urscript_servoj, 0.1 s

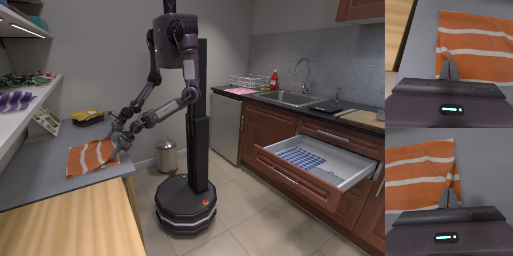R joints -2 20 -41 74 19 -23 36, 494 -166 821, 72 2 -69, -1 -100 -4, 2. L joints -4 10 -35 72 20 -22 24, 496 118 821, 72 -3 -70, -1 -100 4, 2. Torso joints 939. Base. Camera 520 1111 1356, -43 -81 -39, -88 48 -2
servoj([-0.0303, 0.3572, -0.7147, 1.2946, 0.3342, -0.4098, 0.6237]) # right
rq_move(250) # right
servoj([-0.0626, 0.1801, -0.6063, 1.2576, 0.3435, -0.3917, 0.4143]) # left
rq_move(250) # left
set_torso([0.939])
set_base([0.000, 0.000, 0.0000])

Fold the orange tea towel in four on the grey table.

servoj([-0.0423, 0.3533, -0.7173, 1.2820, 0.3355, -0.3992, 0.6264]) # right
rq_move(255) # right
servoj([-0.0746, 0.1775, -0.6099, 1.2438, 0.3488, -0.3781, 0.4153]) # left
rq_move(254) # left
